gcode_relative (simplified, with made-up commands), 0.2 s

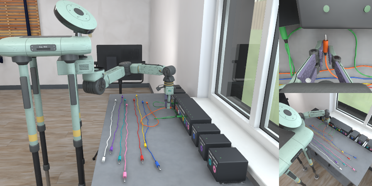R 719 -12 54, 1 0 -100, -18 -98 0, 11. Base. Camera 155 -1431 597, 24 93 -29, 97 -25 0

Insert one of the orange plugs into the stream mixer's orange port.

G91 G1 X11.1 Y-2.3 Z0.2 A0.0 B0.0 C0.0 S0.0
